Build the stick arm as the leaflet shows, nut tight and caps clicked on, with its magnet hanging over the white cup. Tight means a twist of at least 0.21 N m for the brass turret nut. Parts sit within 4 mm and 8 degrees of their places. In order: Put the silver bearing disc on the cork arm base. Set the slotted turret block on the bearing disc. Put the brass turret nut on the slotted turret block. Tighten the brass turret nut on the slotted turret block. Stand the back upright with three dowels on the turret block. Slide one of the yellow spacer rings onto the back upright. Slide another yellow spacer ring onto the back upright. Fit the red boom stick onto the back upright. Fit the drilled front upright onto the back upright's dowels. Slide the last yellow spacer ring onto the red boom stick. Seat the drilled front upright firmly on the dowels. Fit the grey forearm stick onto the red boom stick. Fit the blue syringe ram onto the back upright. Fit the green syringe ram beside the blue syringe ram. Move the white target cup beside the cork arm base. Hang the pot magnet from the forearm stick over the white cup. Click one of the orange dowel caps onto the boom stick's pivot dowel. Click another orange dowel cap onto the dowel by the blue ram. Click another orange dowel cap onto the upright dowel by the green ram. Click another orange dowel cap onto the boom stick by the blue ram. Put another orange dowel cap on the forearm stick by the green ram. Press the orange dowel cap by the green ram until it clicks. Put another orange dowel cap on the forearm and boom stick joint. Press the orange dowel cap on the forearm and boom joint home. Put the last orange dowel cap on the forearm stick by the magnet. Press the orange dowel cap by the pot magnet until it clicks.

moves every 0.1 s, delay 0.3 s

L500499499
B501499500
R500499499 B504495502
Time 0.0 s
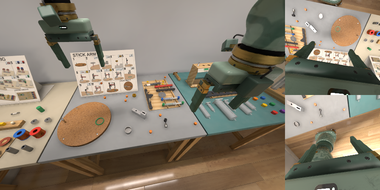C544 R550558295500600500600500509110e618525282 L449543330500600501400500492110e401506280 E495544

B508489503
B511484504
L502500501 B514480506
B517476507
B520472508
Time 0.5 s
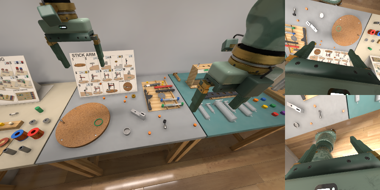C544 R551557295500600501600500509110e618525282 L449543330500600501400500492110e401506279 E495544

B522470509
B523468509
B523468509
B523468509
B522470509
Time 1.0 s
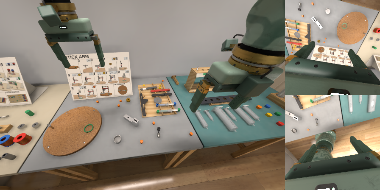C544 R550558295500600500600500509110e617525281 L449543330500600500400500492110e400506279 E495544

B520472508
B518474507
B516478506
B512483505
B508488503
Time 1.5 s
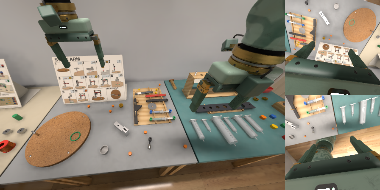C544 R550558295500600500600500509110e617525281 L449543330500600500400500492110e400506279 E495544

B505494502
hold
hold
hold
hold
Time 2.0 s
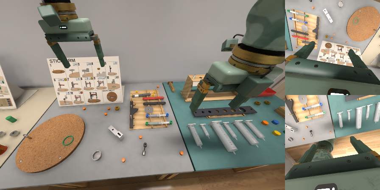C544 R550558295500600500600500509110e618525282 L449543330500600500400500492110e401506280 E495544

hold
hold
hold
R500505500e500504501 L500505500e501498498
R500513501e501511503 L500514501e501500497
R500519501499500500500e501517505 L500520501e500507499
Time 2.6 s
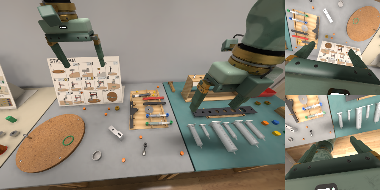C544 R550558295500600500600500509110e618525282 L449543330500600500400500492110e401506280 E495544

R500519500e501518505 L500518500e499509499
R500513499e501515504 L500512499e499506498
R500504497501500500500 L500503497e500499497
L500498497
hold
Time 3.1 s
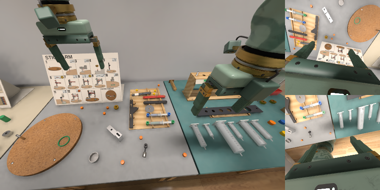C544 R551558292500600499600500509110e619524280 L450543327500600500400500492110e401501275 E495544

hold
hold
E502501
E519509
E548524
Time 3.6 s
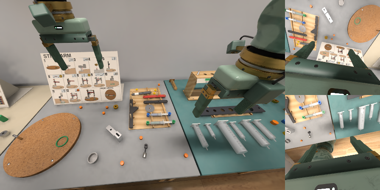C544 R551557291500600500600500509110e619524280 L450542326500600500400500492110e401499274 E495544

E582540
E607553
E615557
E604552
E575537
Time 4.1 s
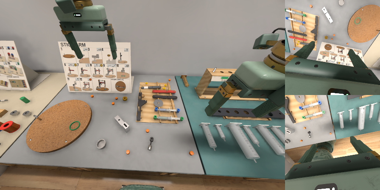C549 R560556282500600500600500492110e626522260 L466541333500600500400500508110e410497290 E505548

hold
hold
hold
hold
hold
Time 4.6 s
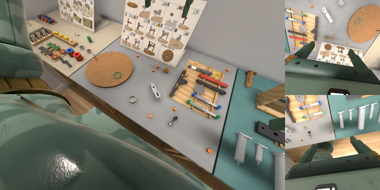C563 R577552250500600500584500446110e624518200 L519537340500600500416500555110e448493329 E533562

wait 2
L506506500502502500500
L513514499503503500500
L521522496503505500500
L527528492502507500460
L533535487500509501460
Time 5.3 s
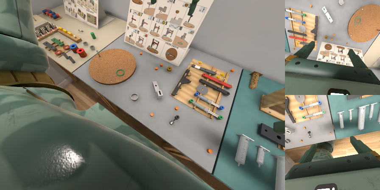C563 R577551249500600500583500444110e624518198 L522538340500600502418499557110e451494330 E534563

L537541483499511501468
L539544481498511501500
L539544480498511500500
L539543480499511499500
L538544479499511499500
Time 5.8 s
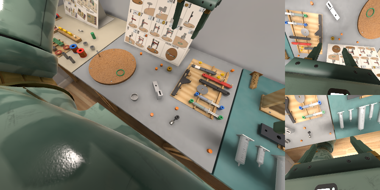C563 R577551249500600500583500444110e623518198 L537555335499600503427497568066e466502333 E534563

L538544478499510499500
L537544479500510499500
L535543479500510498500
L532540479500509497500
L528533482500507497500
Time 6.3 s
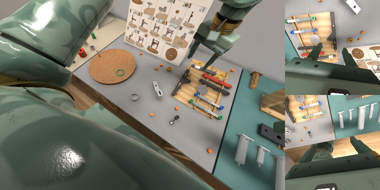C563 R577551249500600500583500444110e623518198 L559579325498600500442498582066e488518330 E534563

L522525486500505498500
L516516489501504498500
L510509493501503498500
L505504497
hold
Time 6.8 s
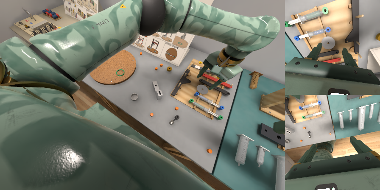C563 R577551249500600500583500444110e623518198 L575598315500600500455500589066e503534320 E534563

L500499500500500499500
hold
hold
hold
hold
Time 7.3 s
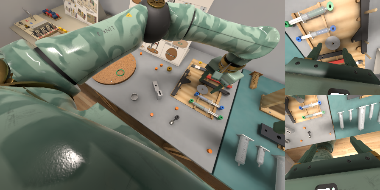C563 R577551249500600500583500444110e623518198 L578601313502600501458500591066e505536318 E534563

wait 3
L498506499500500501500
L497513498500499502500
L498515498
L499513499
L499510499
L499507500
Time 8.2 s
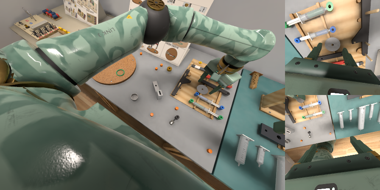C563 R577551249500600500583500444110e623518198 L577604313501600500457500590066e506537318 E534563

L500505500
L500504500
hold
hold
L499500499500501500494
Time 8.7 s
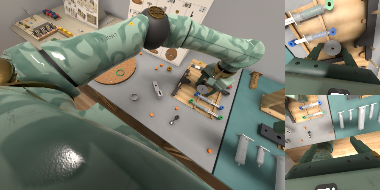C563 R577551249500600500583500444110e623518198 L577609313500600500457500590066e506541318 E534563

hold
L500499500500500500494
L500499500
L500499499500500500494
hold
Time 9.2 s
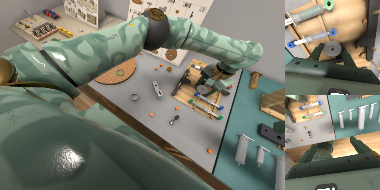C563 R577551249500600500583500444110e623518198 L577610313500600500458500591060e506541318 E534563

hold
hold
hold
L499499500
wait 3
L500495499
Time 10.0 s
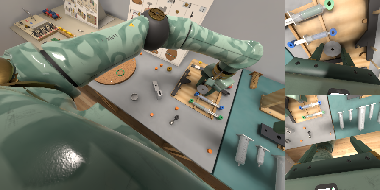C563 R577551249500600500583500444110e623518198 L577610313500600500457500590055e506541317 E534563

L500490499
L499485501
L497482503
L492477508500504499500
L485474514499509498500
L474474522499512499500e471483525
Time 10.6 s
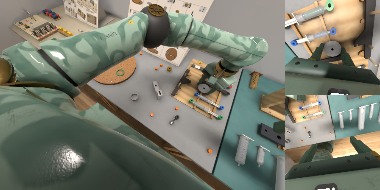C563 R577551249500600500583500444110e623518198 L577606313500600500457500590055e506539318 E534563

L463478528498514500500e462485529
L454483531498515500500
L448489531497515500500
L444496531497514501500
L443501530498514502500
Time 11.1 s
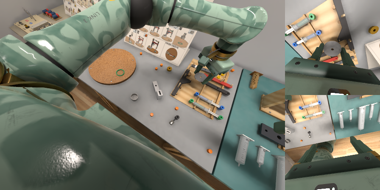C563 R577551249500600500583500444110e623518198 L566593322503600499473502596055e493531329 E534563

L442503528498514501500
L442504527498513501500
L442504527499512500500
L441504526499512500500
L440504525499512500500
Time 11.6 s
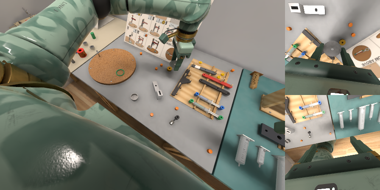C563 R577551249500600500583500444110e623518197 L536591338502600495500505600055e463532342 E534563

L440504524500512500500
L440504523501512500500
L440504523501511500500
L439504522501511500500
L439502521501511500500
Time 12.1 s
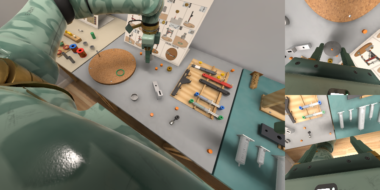C563 R577551249500600500583500444110e623518197 L505593352502600493523506597055e433537342 E534563

L439501520502510500500
L439501519503510500500
L441501516503509501500
L445500514502508501500
L453500510502507501500
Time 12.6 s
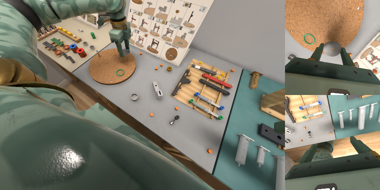C563 R577551249500600500583500444110e623518197 L472595364502600495543503590055e407539332 E534563

L463499507502505502500
L475500504501503502500
L484500502501502501500
L492499501
hold
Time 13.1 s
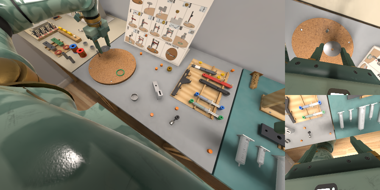C563 R577551249500600500583500444110e624518197 L445595371501600499555500583055e393538321 E534563

hold
hold
hold
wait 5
L493502499
L486504499
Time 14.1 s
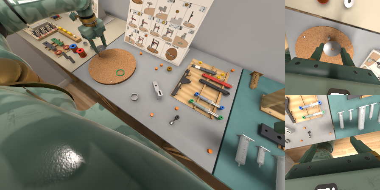C563 R577551249500600500583500444110e623518198 L441595372500600500556500583055e391538319 E534563

L482505499501500500500
L483504499
L490502499
hold
hold
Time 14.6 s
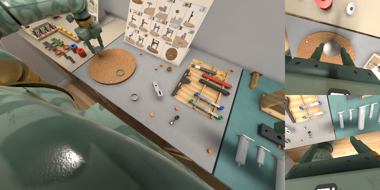C563 R577551249500600500583500444110e624518198 L435597372500600501557499582055e389538317 E534563

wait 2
L500500500
L500502500
L500504499
L500505499
L500505499
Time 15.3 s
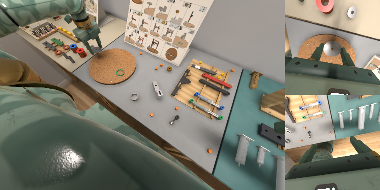C563 R577551249500600500583500444110e623518198 L433598372500600501557499582055e388538316 E534563

L500504500
L499504500
L499504500
L500504499
L500504499
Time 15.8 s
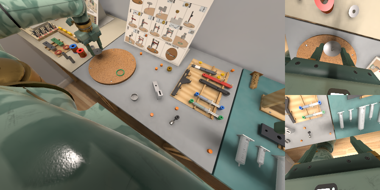C563 R577551249500600500583500444110e623518198 L433601372500600501557499582055e388538316 E534563

L500505500
L500505500
L500504500
L499504500
L499504500
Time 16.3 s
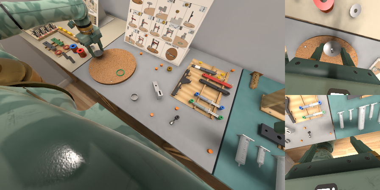C563 R577551249500600500583500444110e623518198 L433603372500600501557499582055e388538316 E534563

L500505500
L500505500
L500504499
L500504499
L499504500
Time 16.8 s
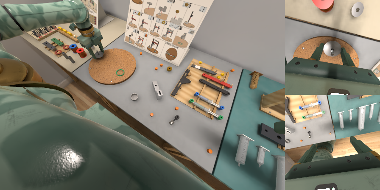C563 R577551249500600500583500444110e623518198 L433606372500600501557499582055e388539316 E534563

hold
hold
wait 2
L500499500501500500510
L500499500501500500508
L500499499500500500500
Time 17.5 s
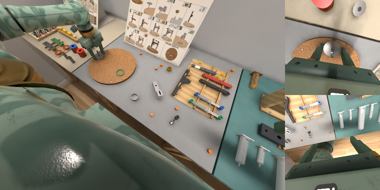C563 R577551249500600500583500444110e623518198 L433608372500600501557499582055e389539316 E534563

hold
hold
hold
L500493500
L500485500
L500478499
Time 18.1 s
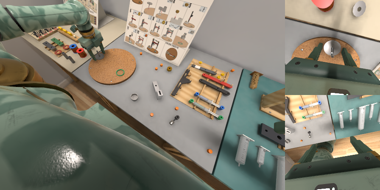C563 R577551249500600500583500444110e623518198 L433608371500600501557499582063e388539316 E534563

L501475499
L506477495500502501500
L514481490501505502500
L526489484501508503500
L537496478500510504494
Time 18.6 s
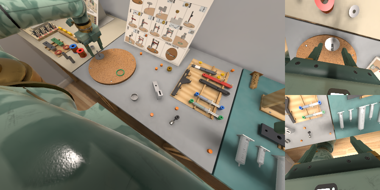C563 R577551249500600500583500444110e623518198 L433599371500600502557499582063e388538315 E534563

L545500474500511504500e517501519
L550501471500512503494e522500522
L552501469500513502500
L552502468501513502494
L551501468502512502500
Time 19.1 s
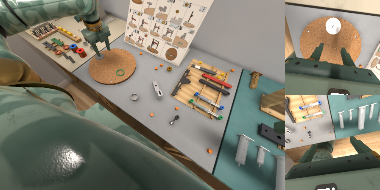C563 R577551249500600500583500444110e623518198 L449595362494600504568501573057e392538320 E534563

L551501467502512501494
L551500465502513501500
L551500465503513501500
L550500464503513500500
L549500464504512500500
